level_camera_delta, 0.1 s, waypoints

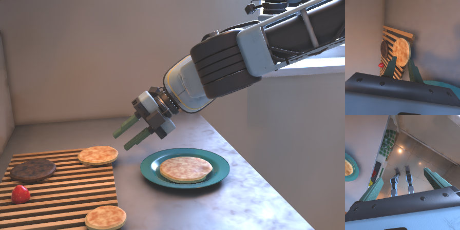R 283 178 1062, 0 100 0, 60 0 80, 110. L -124 342 845, -78 59 -19, 58 81 13, 32. Base. Camera 1204, 0 31 95, 100 1 0

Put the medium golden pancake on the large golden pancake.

R500500500 L486528496500502500500 B500500500
